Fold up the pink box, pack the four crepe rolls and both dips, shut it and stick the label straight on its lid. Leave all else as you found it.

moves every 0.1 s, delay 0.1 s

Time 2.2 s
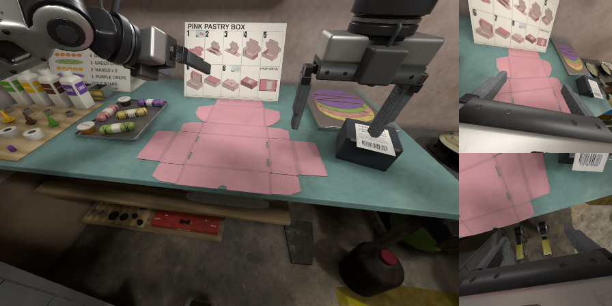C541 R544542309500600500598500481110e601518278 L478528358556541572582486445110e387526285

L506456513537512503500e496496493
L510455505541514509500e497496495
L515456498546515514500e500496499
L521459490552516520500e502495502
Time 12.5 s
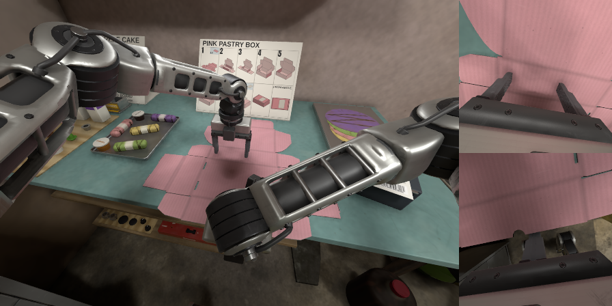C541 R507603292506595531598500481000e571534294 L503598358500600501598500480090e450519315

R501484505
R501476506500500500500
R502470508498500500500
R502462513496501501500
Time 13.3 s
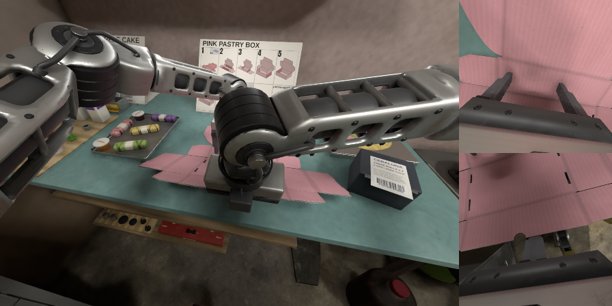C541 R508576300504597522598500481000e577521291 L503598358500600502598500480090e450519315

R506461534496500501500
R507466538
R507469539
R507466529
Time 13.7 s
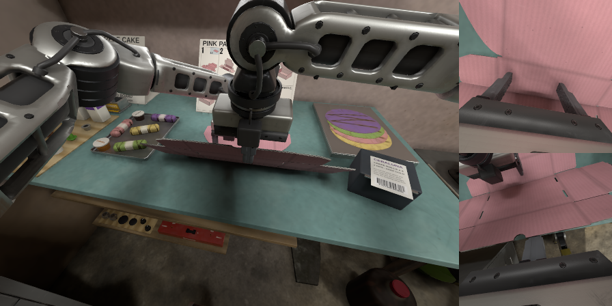C541 R511560315503598517598500481000e579515289 L503598358500600502598500480090e450519315

R506463516500500501500
R510472512501504505500
R519485514503508509500
R538495519504512515500
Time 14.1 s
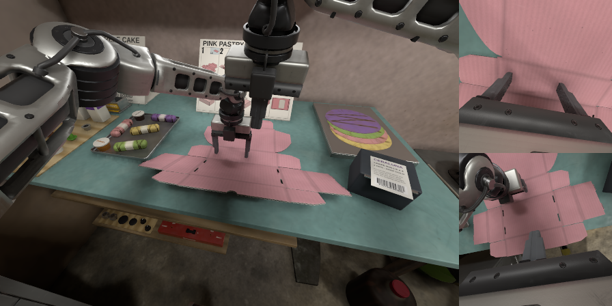C541 R515547323499598518597506477000e580510287 L503598358500600501598500480090e450519315

R553499524504516520500 L498506498498499500500
R558501528504518522500 L495496498498492498500
R554503529503519522500 L491483499497484496500
R547509529500521522500 L487469500498480494500
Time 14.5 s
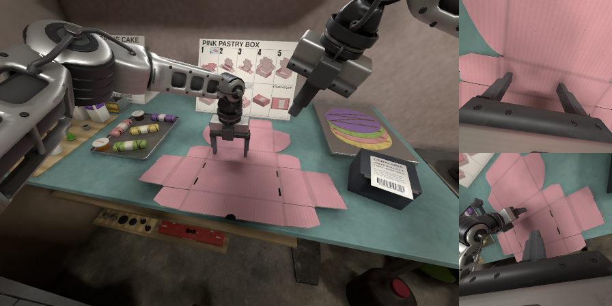C541 R541546335472592528579539453000e606521274 L501595357503600499600497492090e446517314

R541516529497523522500 L484465499498479494500
R536525529495525522500 L479472497495477493500
R534533530495525522500e515524484 L475480493493475492500
R529538530495525522500 L468485484491472491500
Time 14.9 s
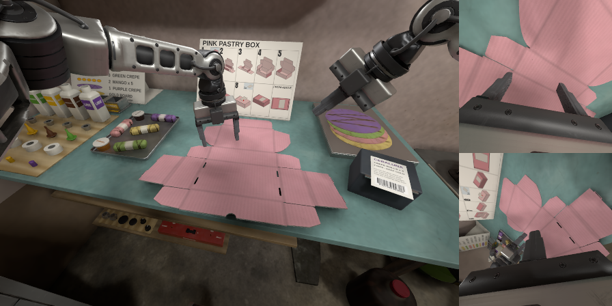C541 R557557348454581537540556427000e615533266 L492582355515599496595487527090e432511311

R524539529495525522500 L462488476490471490505
R516537527494523520500 L458491472489470489500
R510535526492521518500 L457493472488470489500e438511468
R504533525491519516500 L461497478487470489500
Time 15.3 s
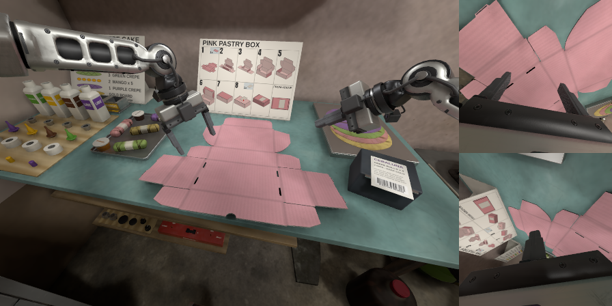C541 R565571359446571546499554416000e615541265 L477578346531595491574481564095e412510303

R501533524489517514500 L466501486487471490500
R499531522488516513500 L471508492485472491500
R498526518489515513500 L474515496483474491500e478523483
R499517511492511510500 L482522496486480493500
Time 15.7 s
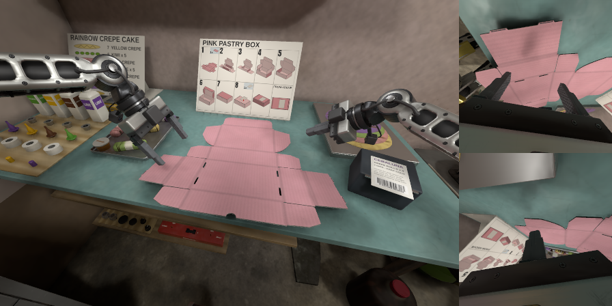C541 R566586370443566549463533413000e608550271 L461581340551585490532493595095e391520289

R499508505495506506500 L491525493491486496500
R500502501497503502500 L496527492495493498500
R499500500499501500500 L498529493
L499526496
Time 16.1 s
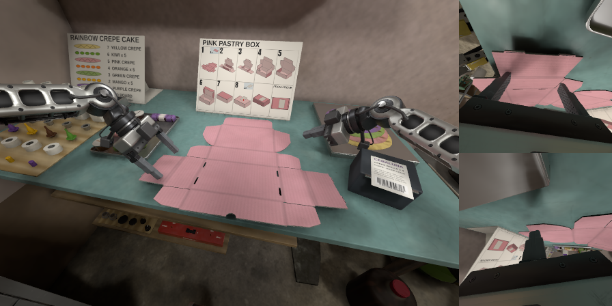C541 R566588371443566549456526414000e606551273 L458592337556582489519500598095e388525287

L499521498
L500514500
R500501500 L499512499
L499513499
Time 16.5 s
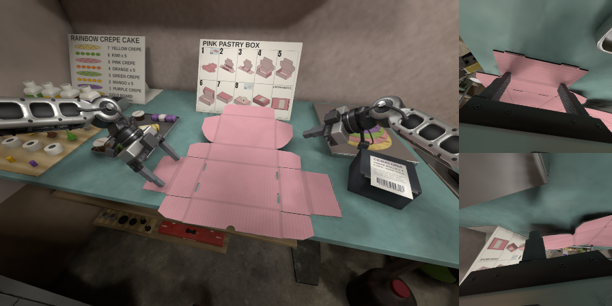C541 R566588371443565549456527414000e606551273 L458597337557581489519500598095e388527288

hold
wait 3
R500501502
hold
R499501502
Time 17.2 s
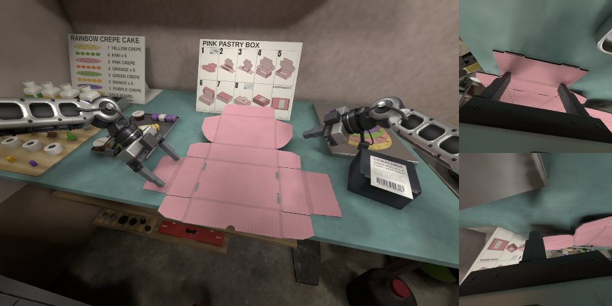C541 R566588371443566549456527414000e606551273 L458596337557581489519500598095e388527288

hold
hold
hold
Re502491501
Re504484500
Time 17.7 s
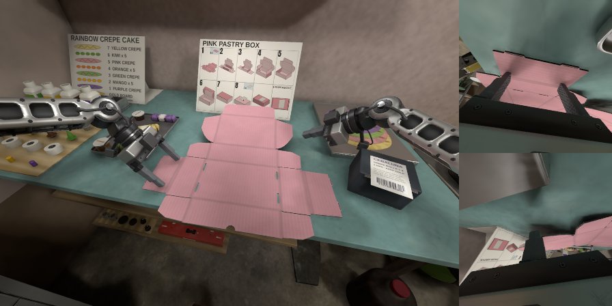C541 R565589371443566549457527414000e606549273 L458597337557581489519500598095e388527287

Re503483502
Re502484502
Re501482503
Re500483503
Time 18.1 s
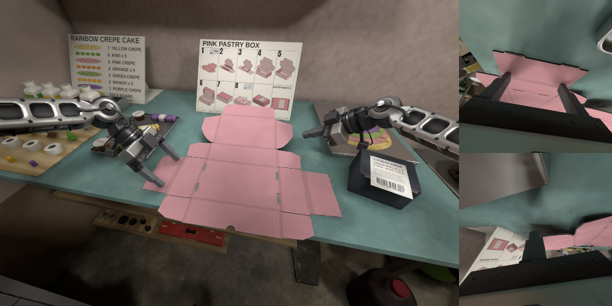C541 R566588372443565549456527414000e607544274 L458596337557581489519500598095e388527288

Re499486504
Re498484504
Re498485503
Re498486503
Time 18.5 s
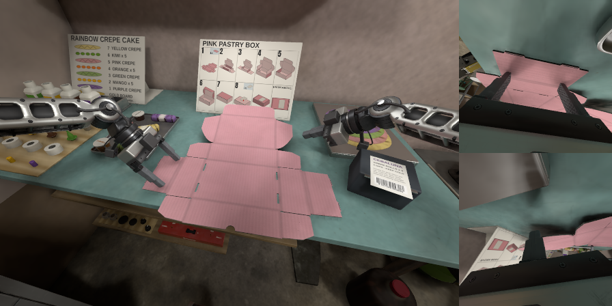C541 R566589372443565549456527414000e607537275 L458597337557581489519500598095e388527288

hold
hold
hold
R496507508500500501500
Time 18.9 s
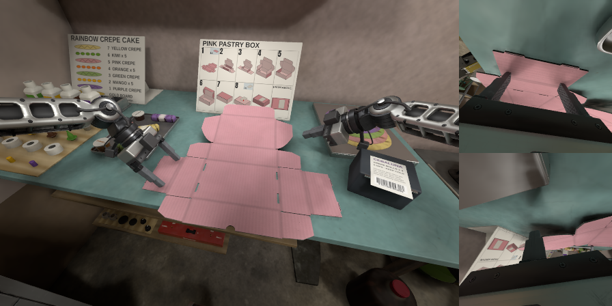C541 R566588372443565549456527414000e606533276 L458597337557581489519500598095e388527288

R493512515500499502500
R489515519
R486514520500499501500
R483510515500499502500
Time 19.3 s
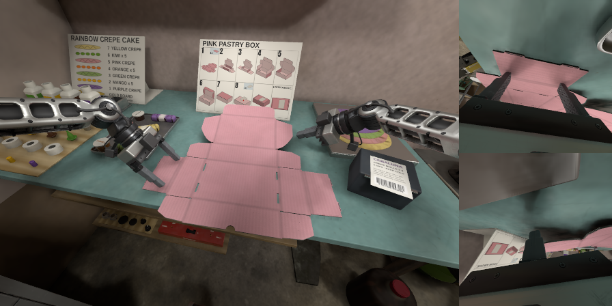C541 R562593378441564549457526413000e600538281 L458597337557581489519500598095e388527288

R483504509500499502500
R486497502500499504500
R488492494499498506500
R491490482498496508500
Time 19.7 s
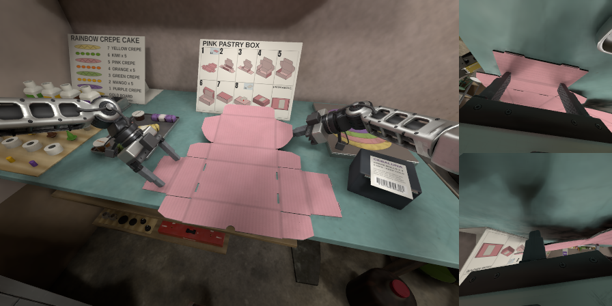C541 R556593380437561548457524413000e593542285 L458597337557581489519500598095e388527288

R490489474498495509500
R488493473497494509500e520497485
R486496475497494509500e514501490
R482498477497493509500e510505490
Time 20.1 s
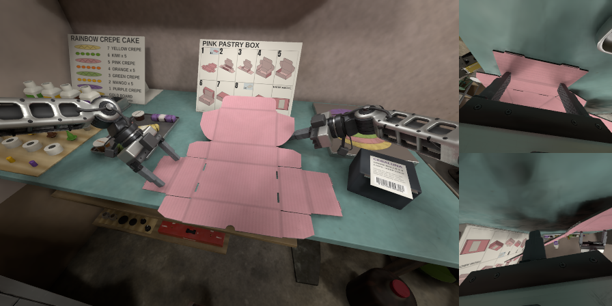C541 R551589369426553540462515409000e602541279 L458596337557581489519500598095e388527288

R481499478498493509500e508506491
R480498479497493508500
R480497479497493507500
R480495479496492506500
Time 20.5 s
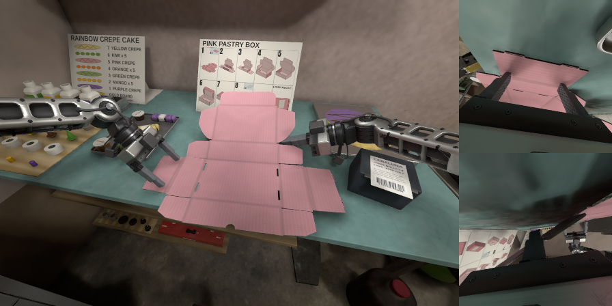C541 R542587358415544530470507405000e606543275 L458596337557581489519500598095e388527287

R481494479496491505500
R483495476496490503500
R484498472496491501500
R484503471497494500500 L501513500
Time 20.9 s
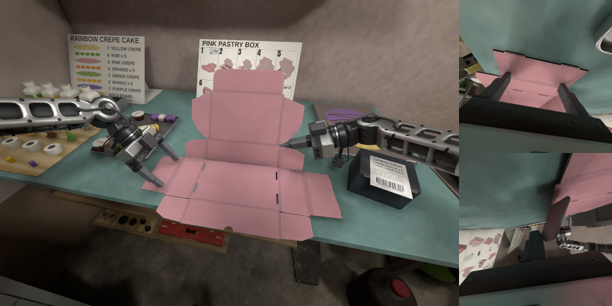C541 R539584349411541519480502402000e609542272 L457596337557582488520500598095e388527288

R484508471
R484513476
R486518481
R487521484
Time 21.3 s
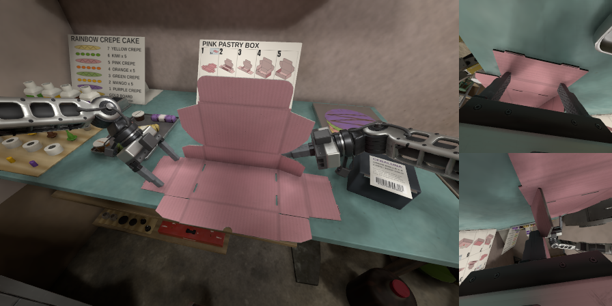C541 R538583341410539518481502402000e613542268 L457597337557582488520500598095e388527288

R487524486
R488524489
R494509498
R498503503
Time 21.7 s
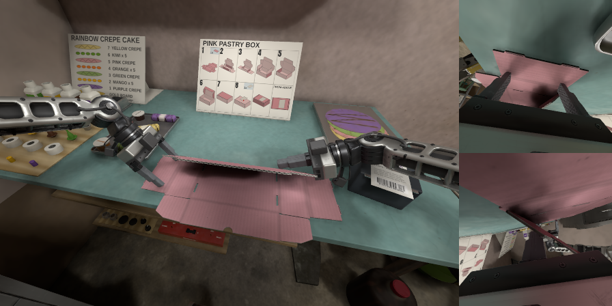C541 R535588336410540516483501402000e615544266 L458596337557581488520500598095e388527288

R499500507
R500498512
R501497516
R503499519e490498512
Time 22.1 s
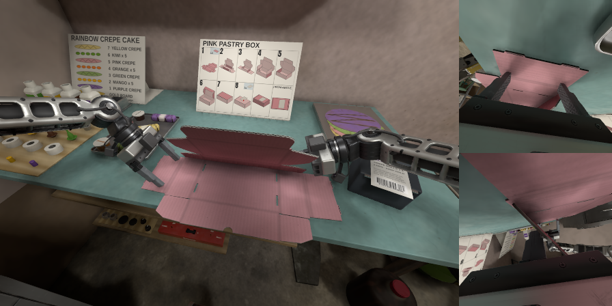C541 R535587339410540515483500401000e613544267 L458596337557581488520500598095e389527288

R503501520e489499512
R503503518500500500500e489502511
R502504516e490502509 L501512499
R503504515501500499500 L503507498503501503500
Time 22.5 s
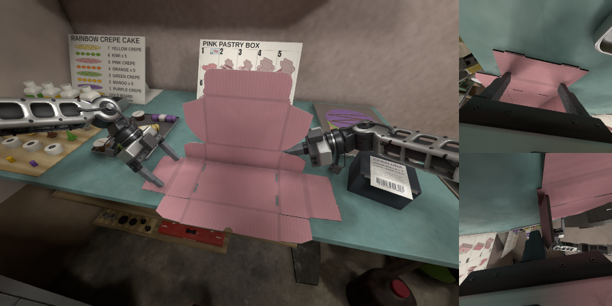C541 R537587346410540515484500401000e609544272 L458597337557581488520500598095e389527288

R507504514505498496500 L506500495506503504500e497501496
R521503511514494490500 L511488492508506505500
R534501508523490484500 L514477490511509506492
R532501504527485482500 L517479493513514508500
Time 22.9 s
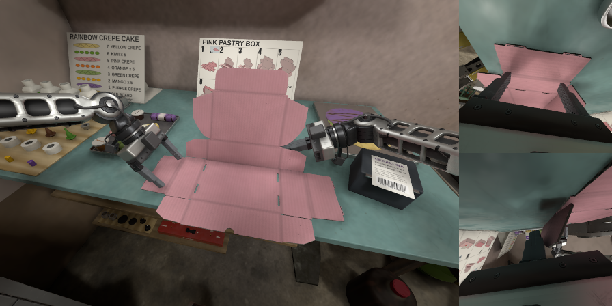C541 R545588351415550517494522403000e607542274 L462591333549587493530491595087e388524286

R521504500528481482500 L519490496514520509493
R514508499528478482500 L523497499515526511500
R511508497527477482500e502490498 L527499500516530512500
R507508497527478482500 L530501501517532512500
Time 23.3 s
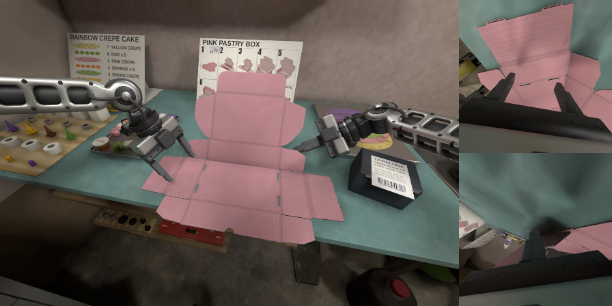C541 R553590351426565516533556424000e608539273 L472588332533594498565479573080e396519294

R505508498527478483500 L531502502517532512503
R503506499523481485500 L531502502517532513500
R502504499517486489500 L530502502517532513500e539485520
R501502499509493494500 L526503502516531512500e536485515
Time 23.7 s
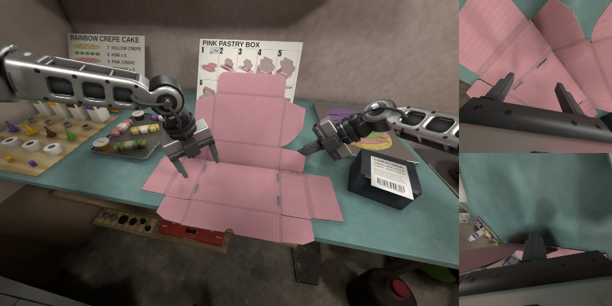C541 R554593350436574520562565457000e610537272 L484589333518598509592480533083e408515302

R500501500 L522505502515529512500
L518513501511525512500
L514521500507519510503
L508521501504511506500
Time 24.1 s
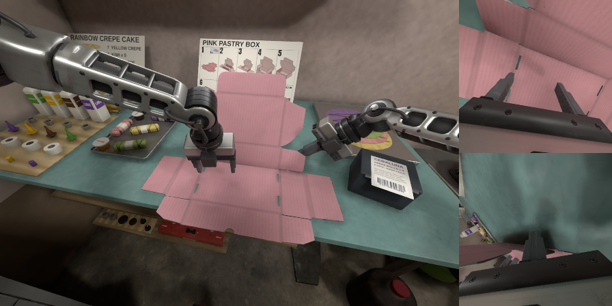C541 R554593350438575521566565463000e610537271 L494594334506597524599498487083e426511309

L502517500502504503500
L500512500
L499514499499500500500
hold
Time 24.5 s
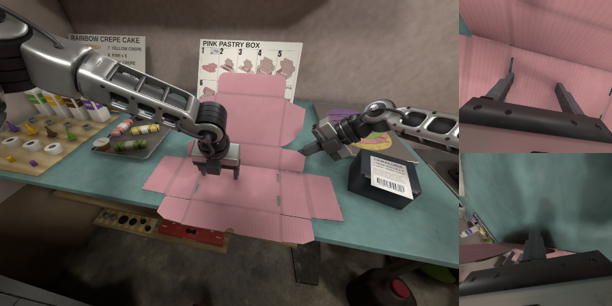C541 R554593350438575521566565463000e610537272 L495597335504596527599500483083e428512311

L499514499
hold
hold
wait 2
R500501492501501500500
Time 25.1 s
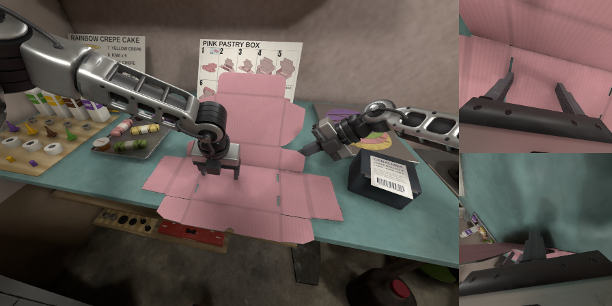C541 R554593350438575521566565462000e610537272 L495597335504596527599500483084e428512311

R499501482502502499500
R498500475504502498500
R495500472507501495500
R490501472514499488500
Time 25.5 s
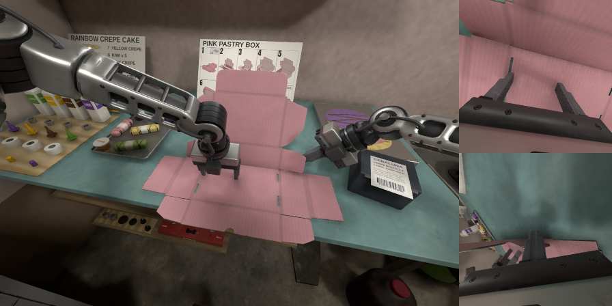C541 R553592341441576529567566466000e618534263 L495597335504596527599500483084e428512311

R484498477519496482500e505465489
R475496481514494481500e491461507
R470497486505494482500
R467500494500496487500
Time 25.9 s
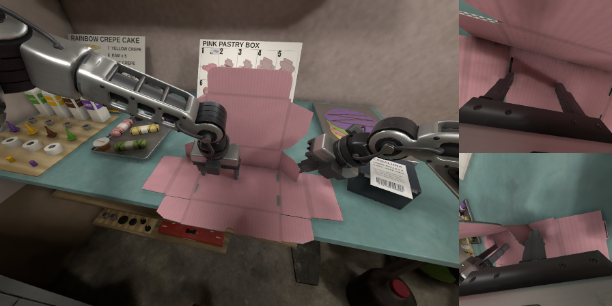C541 R546590332458581541583553482000e618522261 L495597335504596527599500483084e428512311

R468502500498498493500
R471504506497499497500
R475505511
R480506515
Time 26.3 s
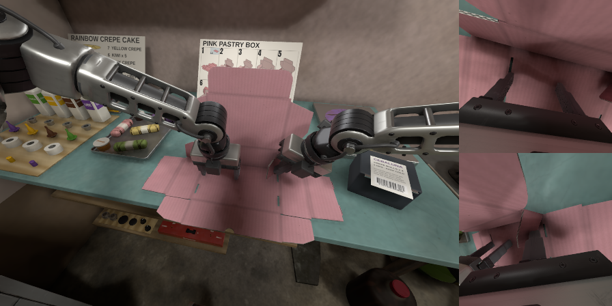C541 R533591332465586538589543483000e608517272 L495597335504596527599500483085e428512311

R485507518
R491507518
R495505514
R499502504499500500500
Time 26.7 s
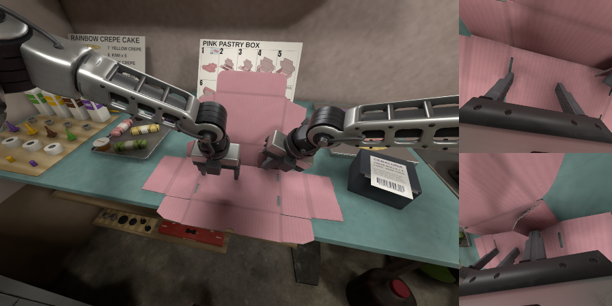C541 R527593340465586538588544483000e600520279 L495597335504596527599500483085e428512311

R501499494498499499500
R502496479497499498500e504488494
R502494467496499497500
R500494459496498495500
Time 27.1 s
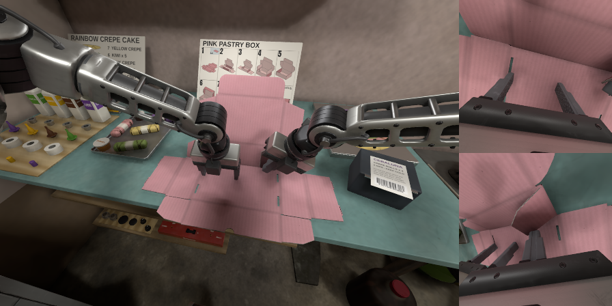C541 R527592333466588535590541483000e601518278 L495597335504596527599500483085e428512311

R495495455495498494500
R486497451493499490500
R479499447492499485500e465474514
R475500447493499483500
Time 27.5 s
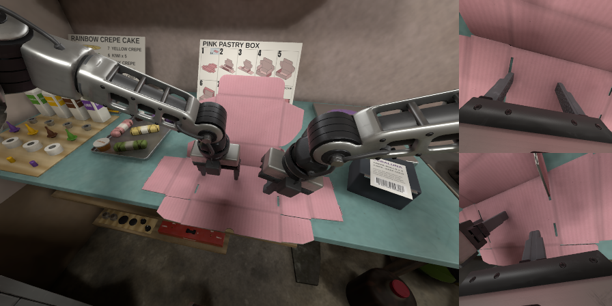C541 R523590312477594527594528482000e600511277 L495597335504596527599500483085e428512311

R476502450494499484500
R480508457497500487500
R484515466502500491500
R490521479505500495500
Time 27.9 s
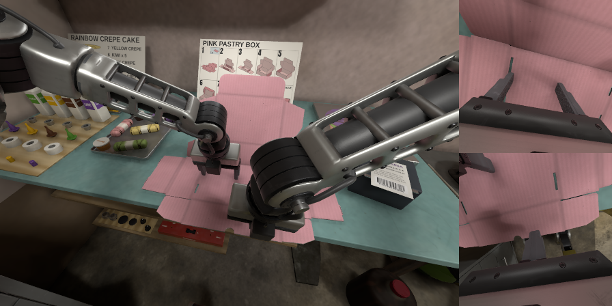C541 R513592290500597523598505482000e574501286 L495597335504596527599500483085e428512311

R496524490506500498500
R499524497507500499500e474509508
R499522499507500499500
R499514500505500499500
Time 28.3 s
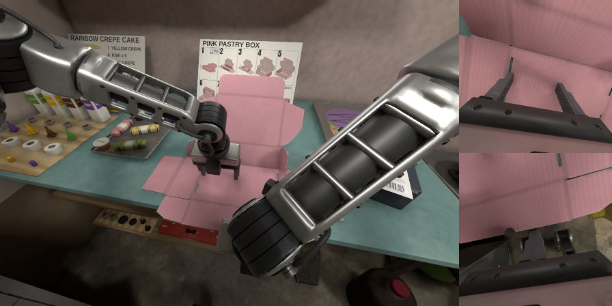C541 R511602287503595532598503482000e565504289 L495597335504596527599500483085e428512311

R500507501503500500500
hold
R500501501500500500500
R500500501
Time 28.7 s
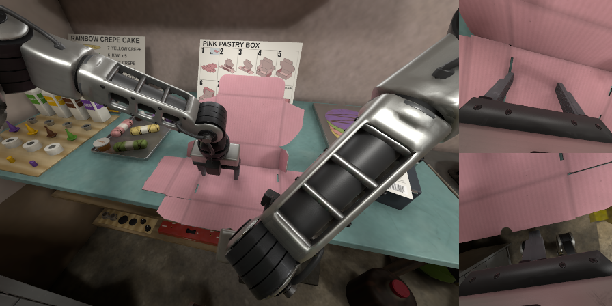C541 R511604286503593536598504482000e560507291 L495597335504596527599500483085e428512311

hold
hold
R501500506
R502500510
R502495509
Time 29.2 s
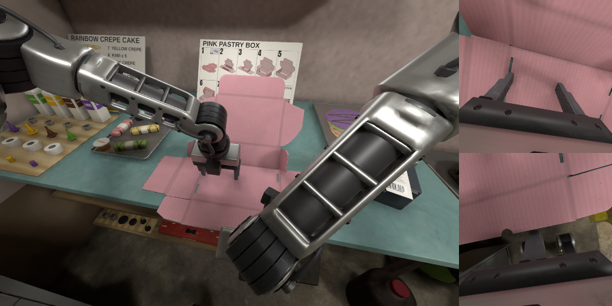C541 R512604288503593536598504482000e561507290 L495597335504596527599500483085e428512311

R501489507
R501484507498500500500
R501481509496500500500
R501480513495500501500
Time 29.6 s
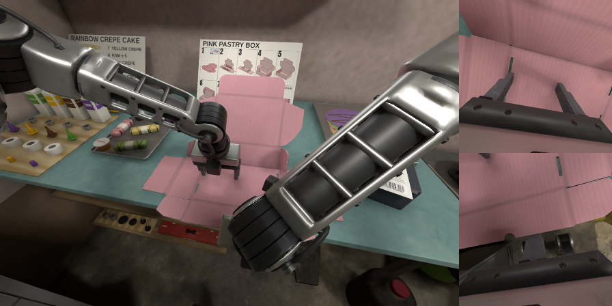C541 R512599290503594533598503482000e564503289 L495597335505596527599500483085e428512311

R502480516495500502500
R503480519495502505500
R505480522496505507500
R509484525497506510500
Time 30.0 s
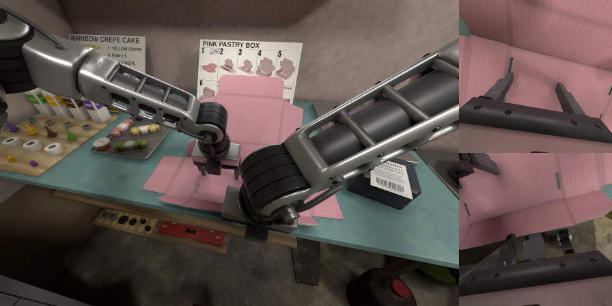C541 R513589296497597524597508478000e577499284 L495597335504596527599500484085e429512311

R512488526498505513500
R515495527497502515500
R515502528497500515500e540520486
R515509526497500511500
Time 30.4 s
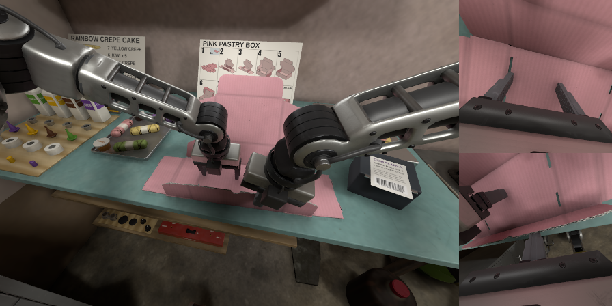C541 R518586305480596520593525474000e591504280 L495597335504596527599500484086e429512311

R511513522498499508500
R507514517498499504500
R505513512
R503510507
